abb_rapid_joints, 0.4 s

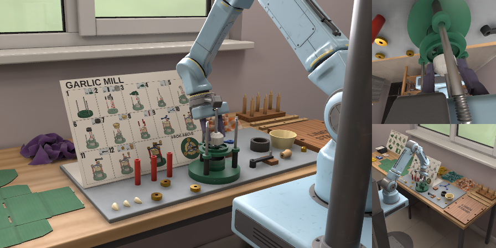R joints -1 42 9 107 -23 63 -9, 483 62 888, -38 -3 -92, 9 -100 0, 41. Torso joints 533. Base. Camera -412 693 1252, 81 -50 -29, -52 -85 1
MoveAbsJ [-1.4,42.0,9.1,106.7,-22.7,63.4,-8.8], vmax, fine, tool0;
g_MoveTo 41.3;
Set_torso [532.9];
Set_base [0.0,0.0,0.0];

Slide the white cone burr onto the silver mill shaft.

g_MoveTo 56.5;
Set_base [0.0,0.1,0.0];
